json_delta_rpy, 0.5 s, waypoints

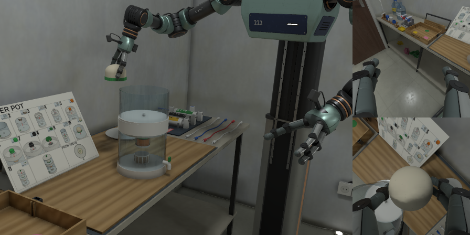R 473 -488 379, 28 -16 -95, -46 -89 2, 75, tips 0 -47 145, 12 44 147, -12 45 147. L 565 293 317, 71 -44 -55, -54 -84 -2, 126, tips 0 75 145, 12 -74 147, -12 -74 147. Base. Camera 1351 649 597, -71 -65 -27, -68 73 5

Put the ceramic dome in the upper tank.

{"right": {"position": {"x": -17.3, "y": 116.6, "z": -4.5}, "rotation": {"roll": 0.6, "pitch": -1.3, "yaw": 9.9}, "grip": 0.48, "thumb": {"thumb_x": 0.0, "thumb_y": 33.5, "thumb_z": -6.5}, "index": {"index_x": 0.0, "index_y": -25.9, "index_z": -3.9}, "middle": {"middle_x": 0.0, "middle_y": -26.8, "middle_z": -3.9}}, "left": {"position": {"x": -0.2, "y": 0.5, "z": 0.1}, "rotation": {"roll": 0.0, "pitch": -0.1, "yaw": 0.0}}}
